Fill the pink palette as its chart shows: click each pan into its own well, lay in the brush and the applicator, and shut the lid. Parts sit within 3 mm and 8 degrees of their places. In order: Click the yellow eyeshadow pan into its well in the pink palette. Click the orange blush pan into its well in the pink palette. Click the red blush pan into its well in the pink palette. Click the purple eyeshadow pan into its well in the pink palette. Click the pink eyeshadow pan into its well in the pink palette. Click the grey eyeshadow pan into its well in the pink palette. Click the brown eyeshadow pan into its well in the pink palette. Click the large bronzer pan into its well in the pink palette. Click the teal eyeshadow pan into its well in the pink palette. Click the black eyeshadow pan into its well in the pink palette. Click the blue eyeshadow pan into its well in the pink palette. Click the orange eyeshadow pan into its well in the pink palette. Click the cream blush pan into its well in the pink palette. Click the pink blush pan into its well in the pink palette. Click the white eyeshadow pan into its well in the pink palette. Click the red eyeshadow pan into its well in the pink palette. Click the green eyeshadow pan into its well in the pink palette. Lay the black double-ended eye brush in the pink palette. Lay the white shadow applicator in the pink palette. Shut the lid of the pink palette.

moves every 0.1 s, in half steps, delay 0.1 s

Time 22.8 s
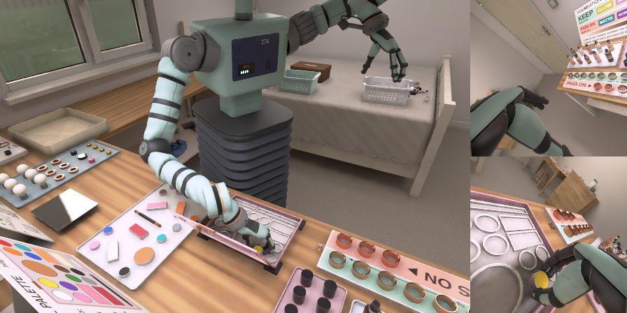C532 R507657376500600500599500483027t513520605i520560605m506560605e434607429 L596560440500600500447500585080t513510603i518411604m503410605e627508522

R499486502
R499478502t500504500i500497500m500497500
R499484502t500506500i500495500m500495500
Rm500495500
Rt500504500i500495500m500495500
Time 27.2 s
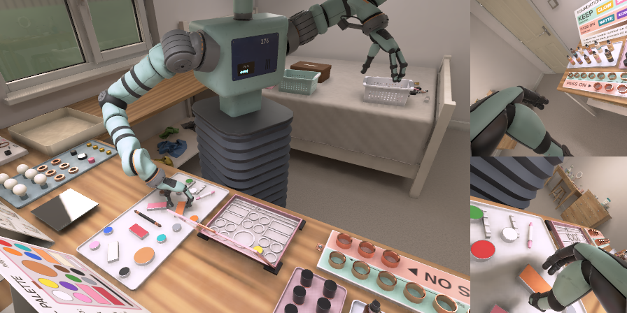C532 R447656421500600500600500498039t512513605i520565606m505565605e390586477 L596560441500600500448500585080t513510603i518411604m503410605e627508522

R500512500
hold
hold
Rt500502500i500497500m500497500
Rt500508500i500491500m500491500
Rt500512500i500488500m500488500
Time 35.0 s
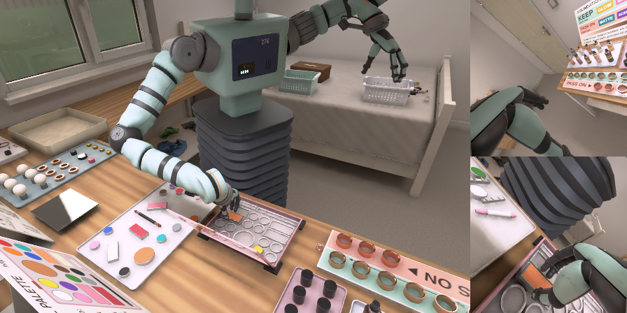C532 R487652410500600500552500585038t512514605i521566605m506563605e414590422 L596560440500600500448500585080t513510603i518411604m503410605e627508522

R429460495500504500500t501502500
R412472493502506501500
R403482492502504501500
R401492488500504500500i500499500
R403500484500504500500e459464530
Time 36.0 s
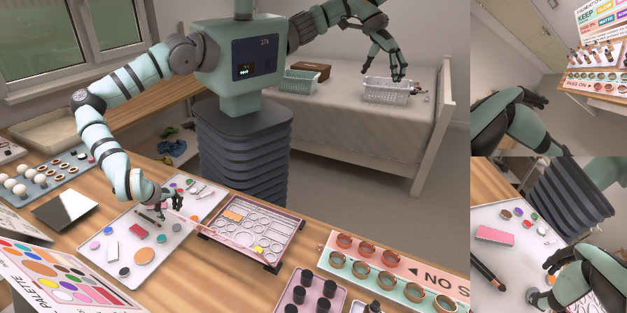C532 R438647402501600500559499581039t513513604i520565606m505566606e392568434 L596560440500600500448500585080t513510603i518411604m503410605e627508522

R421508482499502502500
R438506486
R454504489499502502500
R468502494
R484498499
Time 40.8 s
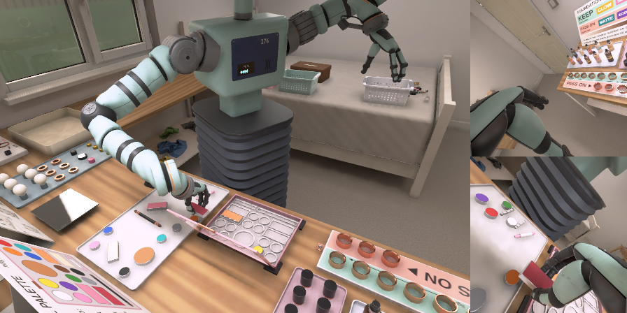C532 R471643404499600500558500581023t513520605i520556606m505556605e406581423 L596560440500600500447500585080t513510603i518411604m503410605e627508522

R608508496
R605512492500498500500
R603514488498496499500
R602516486498496499500
R601516487
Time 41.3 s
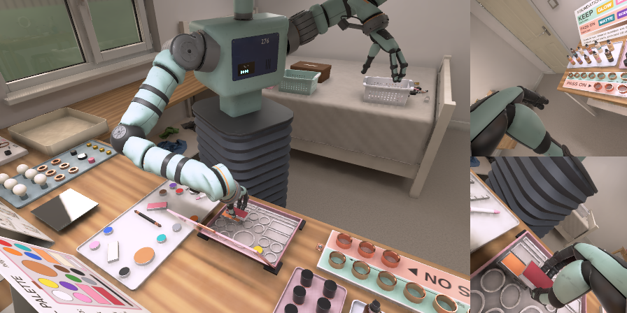C532 R500647401500600501555500583023t513520605i520556606m505556605e430591413 L596560440500600500447500585080t513510603i518411604m503410605e627508522

R599514491498498499500e598524485
R587512495
R569508497498498499500
R550504497t502514496
R533504497498498499500
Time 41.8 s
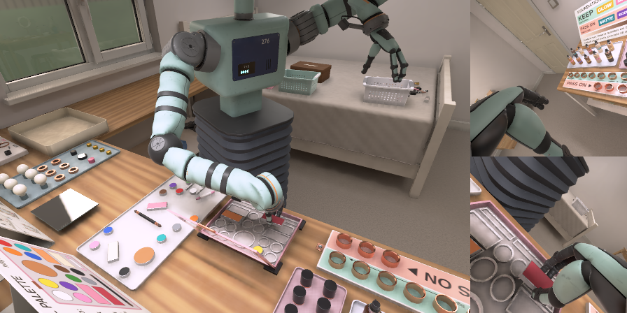C532 R524651398499600501553500585023t513520605i520556606m505556605e452594409 L596560441500600500447500585080t513510603i518411604m503410605e627508522

R514500500
hold
hold
hold
hold
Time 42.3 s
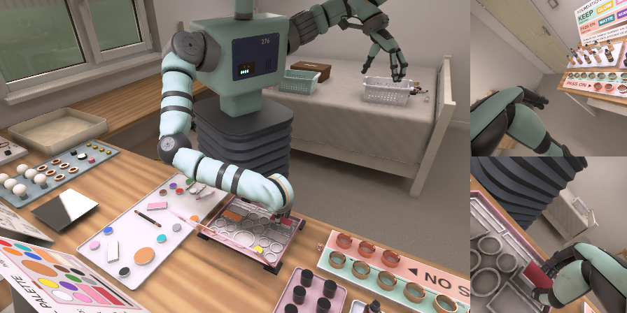C532 R527651398500600500553500585023t513520604i520556606m505556605e454594409 L596560441500600500447500585080t513510603i518411604m503410605e627508522

R500498500
R502506501
R502518504499500497500
R499524504
R498518503
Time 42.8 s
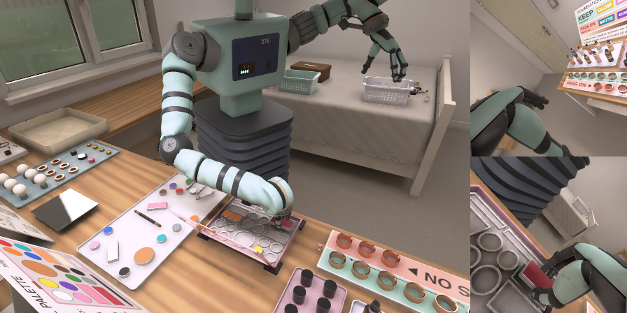C532 R527655398501600500553499585023t513520604i520556606m505556605e455596410 L596560441500600500447500585080t513510603i518411604m503410605e627508522

R499508502t501507499i500496499m500497499
R499502502t500501500i500499500m500499500
Rt500499500i500501500m500501500
Rt500499500i500502500m500502500
Rt500498500i500503500m500503500
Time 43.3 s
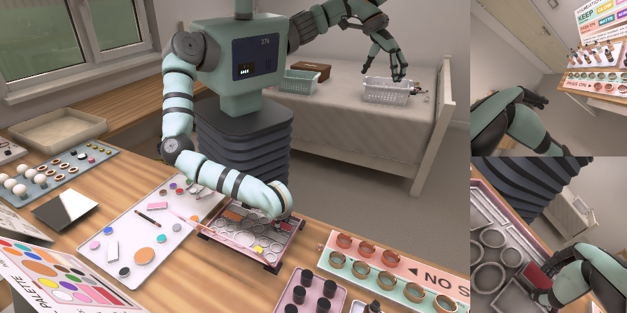C532 R527657398501600500553500585027t513518605i520557606m505557606e456596411 L596560441500600500447500585080t513510603i518411604m503410605e627508522

Rt500498500i500503500m500503500
hold
Rt500500499i500503500m500502500
Rt500501500
Ri500501500
R499490502t499501500i500500499
R499480502
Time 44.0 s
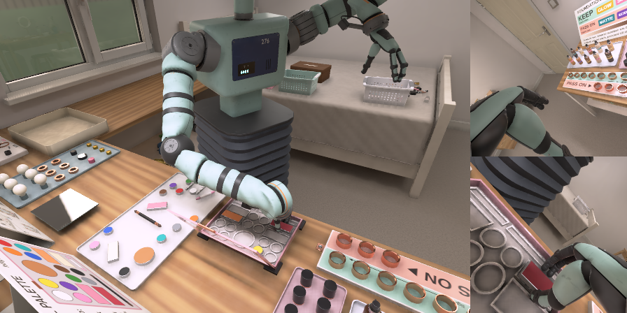C532 R527657398501600500553500585031t513517604i520561606m506561606e455596411 L596560441500600500447500585080t513510603i518411604m503410605e627508522

R499480502t499505500i500493500m500494500
Ri500495500
Ri500495500m500494499
Rt500504500i500495500m500495500
Rt500504500i500496500m500497500
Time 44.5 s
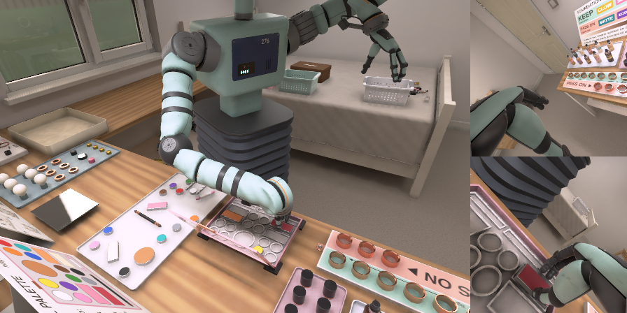C532 R527654398501600500553500585021t512522604i520556605m506555605e455595410 L596560441500600500447500585080t513510603i518411604m503410605e627508522

Rt500504500
Rt500504499i499498499m500498499
Rt500501500i500499500m500499500
R497500501t500501500
R497504498
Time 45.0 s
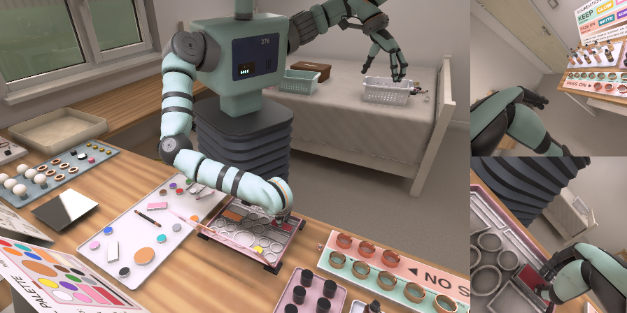C532 R527654398501600500553500585013t513526604i520552605m505552605e455595410 L596560441500600500448500585080t513510603i518411604m503410605e627508522

R497508498
R497508501
R497506501
Ri500501500m500501500
hold
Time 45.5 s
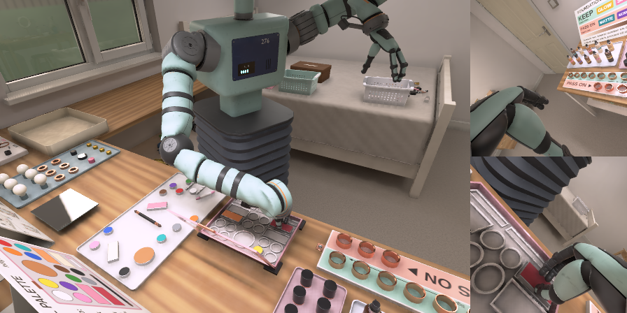C532 R527655398501600500553499585012t513527604i520551605m505551605e455596410 L596560441500600500447500585080t513510603i518411604m503410605e627508522

hold
R490492505499498502500t500495500i500508500m500507500
R478480512t500489500i500515500m500515500
R461470523500496500500t500487500i500514500
R446470532500492500500i500508500m500508500
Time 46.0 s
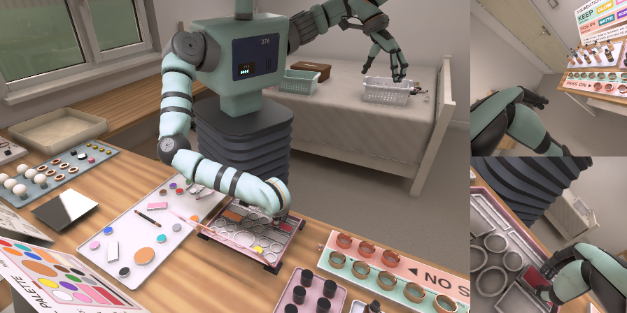C532 R524653399500600500552500585027t513521605i520561605m505561605e449595410 L596560440500600500448500585080t513510603i518411604m503410605e627508522

R431480541500492500500t500495500i500502500
R419494548500490500500
R415502550502490501500e422500528
R412506550503490499500
R412504550503488499500
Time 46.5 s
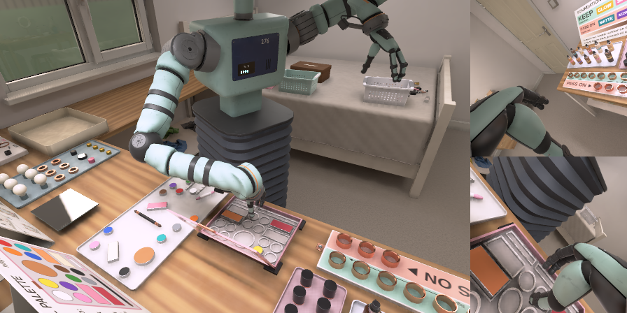C532 R504651411501600499545501589039t512513605i520565605m505565605e427594417 L596560441500600500448500585080t513510603i518411604m503410605e627508522

R412502550502488501500
R412500550502490501500
R414498551502490501500
R414498551502490501500
R412498550502490501500
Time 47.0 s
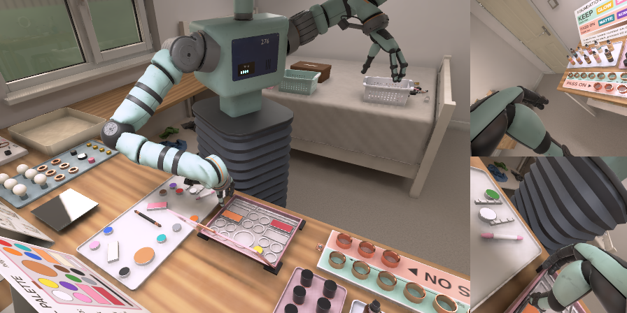C532 R480651425501600500535500593039t512513605i520565605m505565605e407586426 L596560441500600500448500585080t513510603i518411604m503410605e627508522

R414498551500488500500
R414496551500488500500e443452539
R414496551502490501500
R414494551501490503500
R413494549501490503500
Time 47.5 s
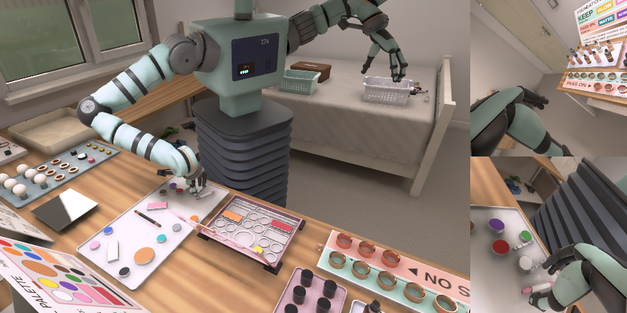C532 R456651439501600500526500597039t512513605i520565605m505565605e391571437 L596560440500600500448500585080t513510603i518411604m503410605e627508522

R416494548500490500500
R428494544500490500500
R444494535502492501500
R458496525
R472496518500498500500
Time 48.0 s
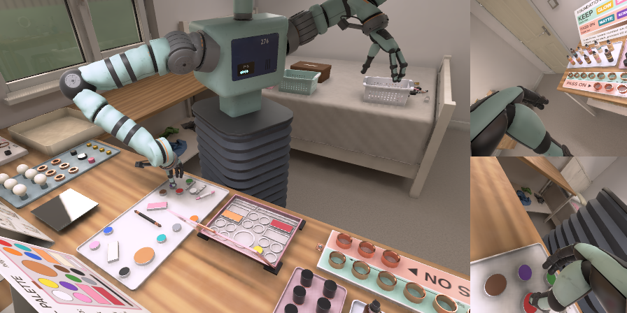C532 R437650451501600500518500598039t512513605i520565605m505565605e385556442 L596560441500600500448500585080t513510603i518411604m503410605e627508522

R486496510499498502500
hold
hold
hold
R502518501
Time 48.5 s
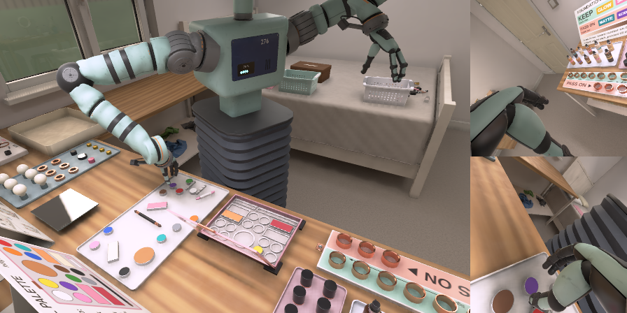C532 R434650452500600500517500599039t512513605i520565605m505565605e385554442 L596560440500600500448500585080t513510603i518411604m503410605e627508522

R502536501
R501534503
R501524503
R501512503
hold
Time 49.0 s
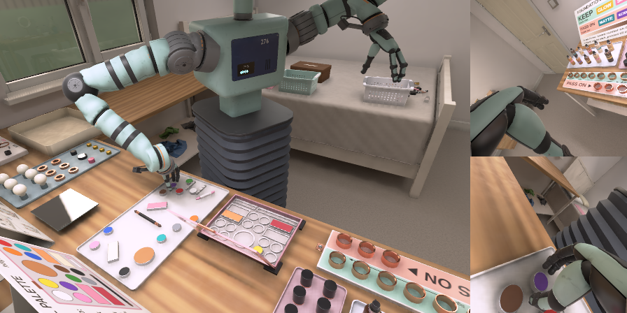C532 R435658452500600500517500599039t512513605i520565605m505565605e386562444 L595560440500600500448500585080t513510603i518411604m503410605e627508522

hold
Rt500504500i500497500m500497500
Rt500510500i500492500m500492500
Rt500512500i500488500m500488500
Rt500502500i500499500m500499500
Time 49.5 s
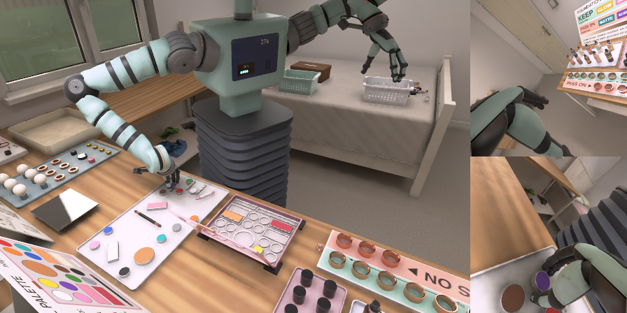C532 R435658452500600500517500599026t512521605i520559605m505559605e386562444 L596560440500600500447500585080t513510603i518411604m503410605e627508522

Rt501506498i499497499m500498499
Rt501510497i499497499m500497498
Rt501513497i499493499m500494498
hold
hold
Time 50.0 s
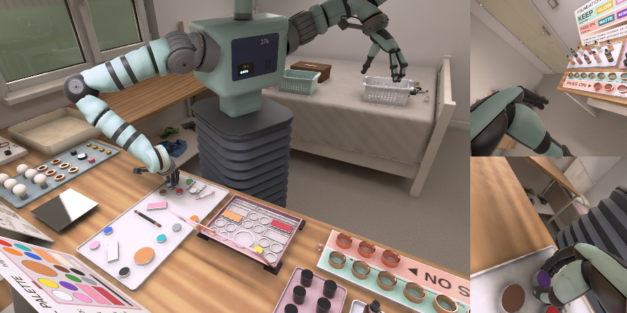C532 R435658452500600500517500599022t513524604i520558605m506558605e386562444 L596560440500600500448500585080t513510603i518411604m503410605e627508522

hold
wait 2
R500498500
R498498499
hold
hold
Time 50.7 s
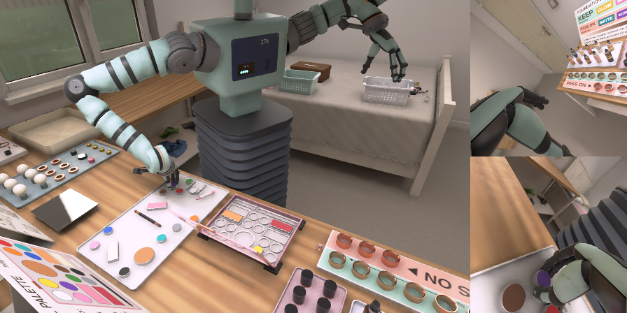C532 R434658452500600500517500599022t512523604i520558605m506558605e386562444 L596560440500600500448500585080t513510603i518411604m503410605e627508522

hold
R504488498
R509478494500502500500
R519466486500508500500
R531460475500512500500
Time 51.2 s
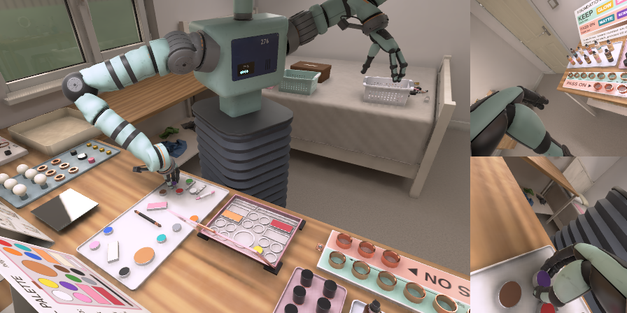C532 R437654450500600500520500598022t512523604i520558605m506558605e386560442 L595560440500600500447500585080t513510603i518411604m503410605e627508522

R551468459500520500500
R567480445500526500500
R573494440501528498500
R576506438501528498500
R576508438498528499500
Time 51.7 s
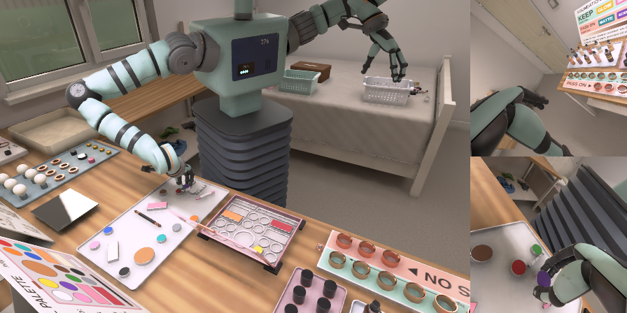C532 R454650435500600501542499591022t512523604i520558605m506558605e391570437 L596560440500600500447500585080t513510603i518411604m503410605e627508522

R574504438498528499500
R574500438498530499500e540558483
R575498439498530499500
R575496439498530499500
R576498438498528499500
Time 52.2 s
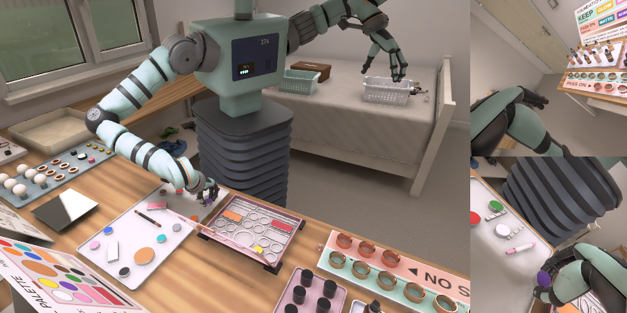C532 R477651415500600501567499574022t512523604i520558605m506558605e402584431 L596560440500600500447500585080t513510603i518411604m503410605e627508522

R575498436497528501500
R574496438497530501500
R574496438498530499500
R574496438498530499500
R575496436497530501500
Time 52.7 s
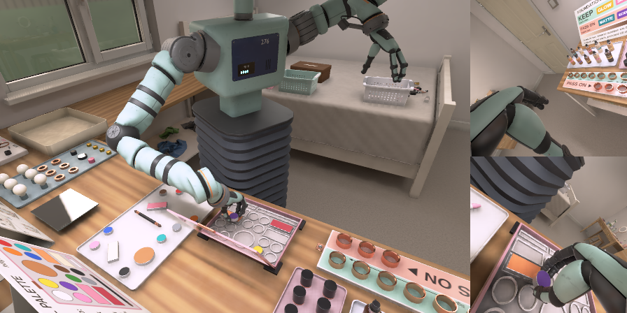C532 R495651399500600501583499555022t512523604i520558605m506558605e418594422 L596560440500600500447500585080t513510603i518411604m503410605e627508522

R573496440497528501500
R563498448497524498500
R551500459497520498500
R534500470497514501500
R522500481497510501500
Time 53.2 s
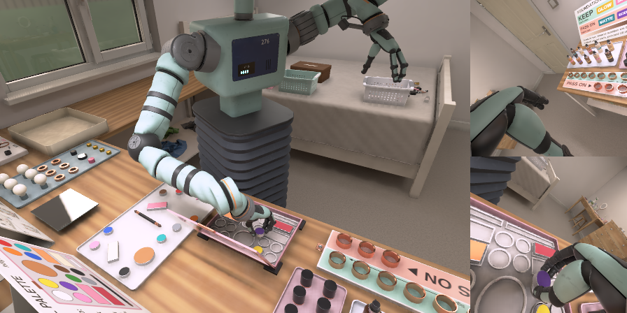C532 R511651385500600501593500537022t512523604i520558605m506558605e433597417 L596560440500600500447500585080t513510603i518411604m503410605e627508522

R511500490498506499500
hold
hold
hold
R498510503497500501500
R498522503
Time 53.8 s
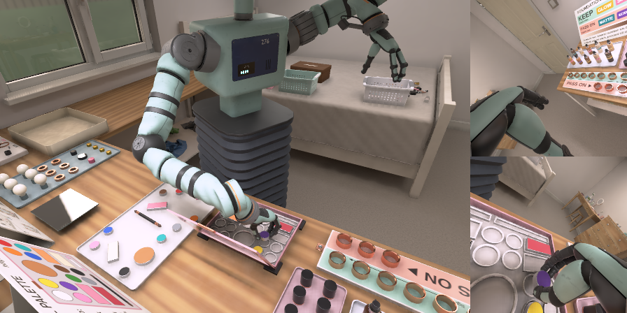C532 R513652384500600500594500535022t512523604i520558605m506558605e435598417 L596560441500600500447500585080t513510603i518411604m503410605e627508522

R499520502e511512509
R499512502t501507498i500495498m499496499
Rt500503500i500498500m500499500
R499500502t500499500i500501500m500501500
Rt500499500i500502500m500502500
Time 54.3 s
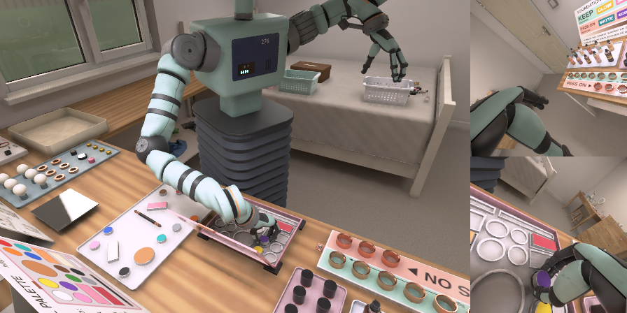C532 R512656384500600499594500535023t512522604i520558605m505558605e436600418 L596560440500600500447500585080t513510603i518411604m503410605e627508522

Rt500498500i500502500m500502500
Ri500502500m500502500
R499496502
R499486502t500498500m501500500
R499478502m500499500
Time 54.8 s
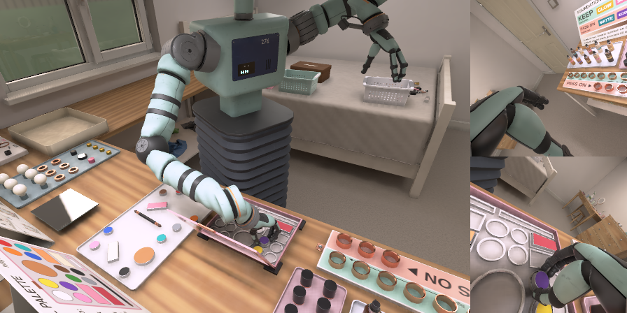C532 R512656384500600499594500535027t512521604i520561605m505561605e436599418 L596560440500600500448500585080t513510603i518411604m503410605e627508522

R499482502
Rm499500500
Rt501499500
Rt501503500i500497500m500498500
Rt501505500i500495500m500496500
Rt500505500i500495500
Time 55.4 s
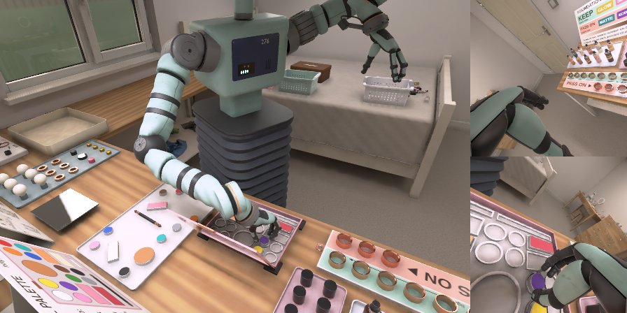C532 R512654384500600499594500535027t513520604i520560605m505559605e435599418 L596560440500600500447500585080t513510603i518411604m503410605e627508522

Rt500504500i500494500m500496500
Rt500504500i500495500m500496500
Rt500501500i500499500m500500501
Rt500505499i499497499m500498500
Rt499500500i500499500m501500500
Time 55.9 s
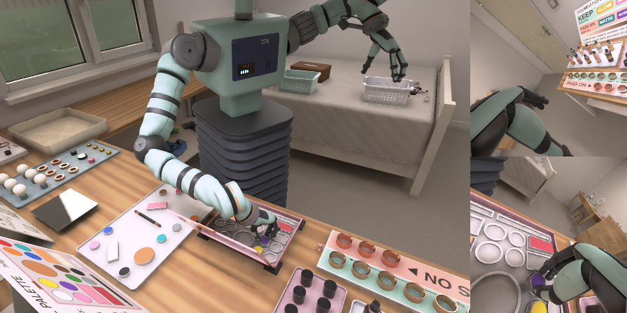C532 R512654384500600499594500535013t513527604i520552605m505554605e435599418 L596560440500600500447500585080t513510603i518411604m503410605e627508522

R499498502t500504499i500496499m500497499
R501502503t500499500i500500501m500498500
R499506504t500502500i500499500
R499508504t500499501i500501501
R499508502i500501500
hold
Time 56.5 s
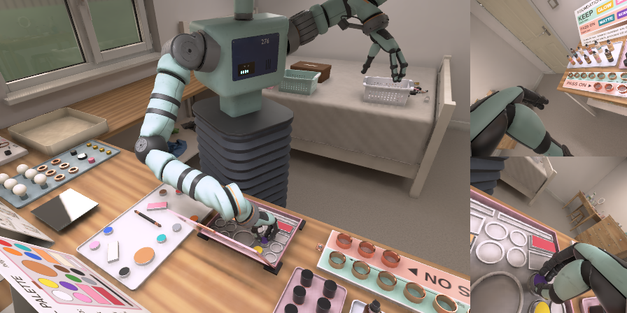C532 R513655384500600500594500535011t513528604i520551605m505552605e436599418 L596560441500600500447500585080t513510603i518411604m503410605e627508522

Rt500499500
Rt500499500
Ri500502500
R496502502t500497500i500505500m500503500
R486492503499502502500t500491500i500512500m500510500
R474478507500504500500t500486500i501519500m500517500
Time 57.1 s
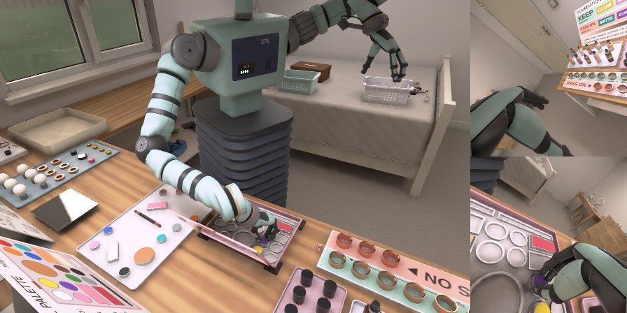C532 R512655385500600499594500535014t513526605i520553605m505553605e434599418 L596560441500600500448500585080t513510603i518411604m503410605e627508522

R459464512500508500500t500489500i500514500m500513500
R441458517500510500500i500505500m500506500
R422458521500512500500i500499500
R408464524500516500500m500499500
R402474527502516501500i500498500m500499500
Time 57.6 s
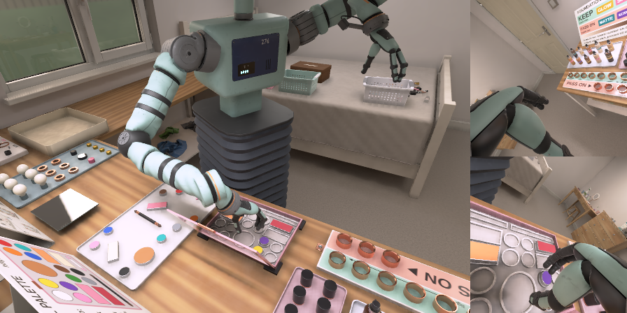C532 R496646388500600499597500525040t512514605i520566605m505566605e415594426 L596560441500600500448500585080t513510603i518411604m503410605e627508522

R397480526503516499500
R397486523501518498500e426474569
R396490521500518500500e434472572
R395492515502518501500e442468567
R394496510502520501500
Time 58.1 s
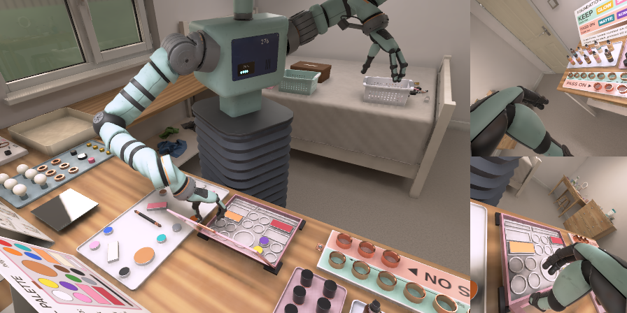C532 R468642395500600499600500509039t512513605i520565605m505565605e396586445 L596560440500600500448500585080t513510603i518411604m503410605e627508522

R392500504499520502500
R392502497499520502500
R393506492502520501500
R393510488502518501500
R394512483499520502500
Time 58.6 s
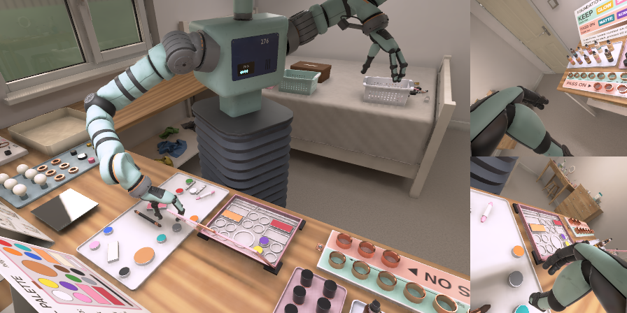C532 R439643395500600500600500490039t512513605i520565605m505565605e388579458 L596560440500600500448500585080t513510603i518411604m503410605e627508522

R396512480499520502500
R396512480499520502500
R396510480499520502500
R396510480499522502500e502504497
R398510481499520502500e505506489
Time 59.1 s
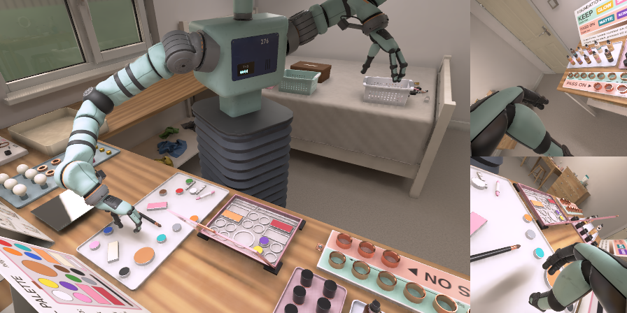C532 R410647389500600500596500472039t512513605i520565605m505565605e387578460 L595560440500600500448500585080t513510603i518411604m503410605e627508522

R413510484499518502500e504504483
R429508487501514503500e505502482
R451504492501510503500
R467500495499508502500
R482498498
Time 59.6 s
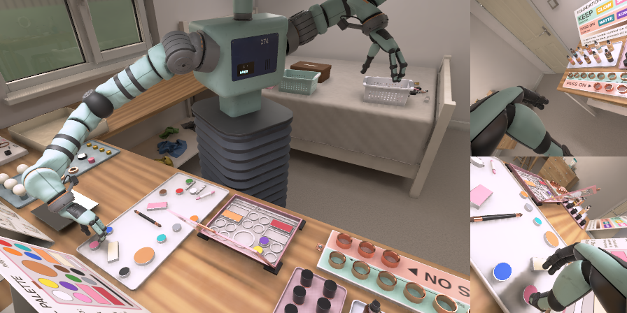C532 R391650386500600500591500459039t512513605i520565605m505565605e388579456 L595560440500600500448500585080t513510603i518411604m503410605e627508522

hold
hold
hold
R502518501
R503536502
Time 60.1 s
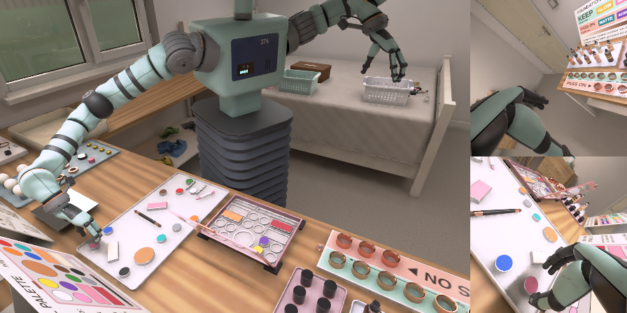C532 R389652385500600500591500458039t512513605i520565605m505565605e389580455 L595560440500600500447500585080t513510603i518411604m503410605e627508522

R503534502
R501524503
R501510503
R502500501500500500500
hold
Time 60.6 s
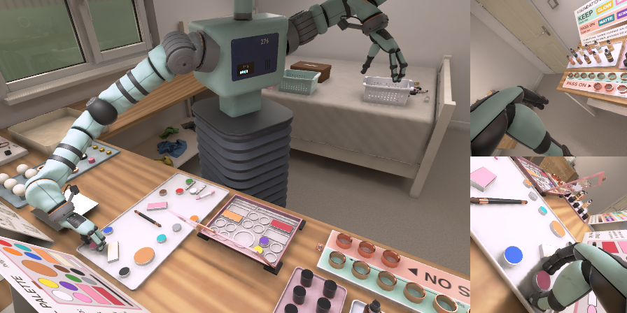C532 R390658385500600500591500458039t512513605i520565605m505565605e391583453 L595560440500600500448500585080t513510603i518411604m503410605e627508522

R501496503t500503500i500498500m500498500
Rt500508500i500492500m500492500
Rt500512500i500489500m500489500
Rt500506500i500494500m500494500
Rt500505499i500499500
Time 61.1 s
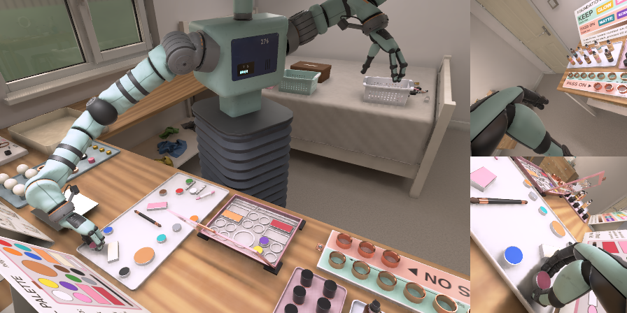C532 R390658385500600500591500458023t512521605i520557605m505557605e391583453 L595560440500600500447500585080t513510603i518411604m503410605e627508522

Rt501508498i499498499m500498499
Rt501512497i499495499m500496498
Rt501510497
Rt501511497i499493498m500494498
hold
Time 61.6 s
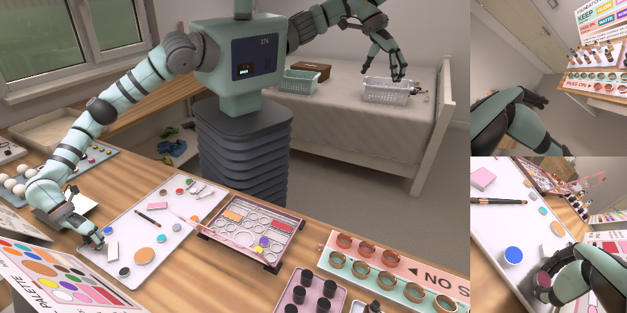C532 R390658385500600500591500458022t513523604i520557605m505558605e391583453 L595560440500600500448500585080t513510603i518411604m503410605e627508522

hold
R508486503500498500500i499494499
R516476505500496500500
R531464508500494500500
R546454511500490500500
